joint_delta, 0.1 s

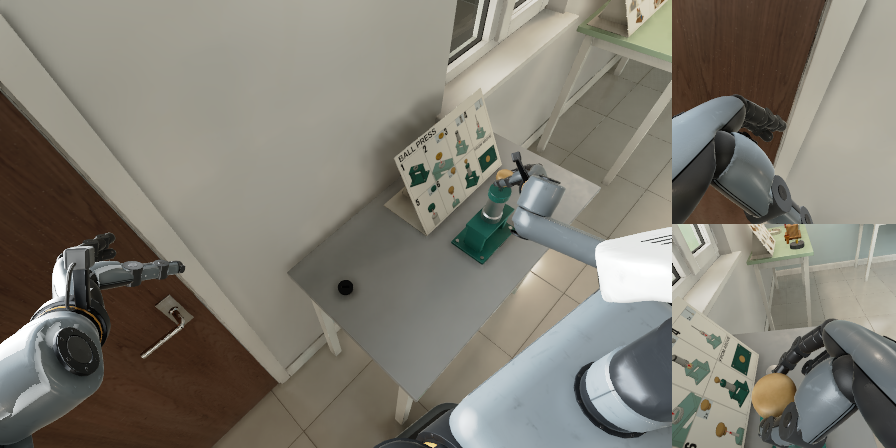R joints -20 46 -7 124 -7 -78 140, 475 -456 288, 68 2 -73, -9 -99 -12, 29, tips 17 13 123, 26 72 125, 6 45 63, -14 43 56. L joints 71 135 -60 114 -50 42 -127, 494 345 682, 41 -62 -66, -81 -59 5, 96, tips 17 13 122, 29 -106 123, 6 -107 125, -18 -107 121. Torso joints 872. Camera 109 230 1102, 52 -24 -82, -55 -83 -10

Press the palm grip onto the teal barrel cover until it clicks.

R486503518525509489491507t500494500i501510500m500499504r500499504 L502502498501502500498500t500500500i500500500m500500500
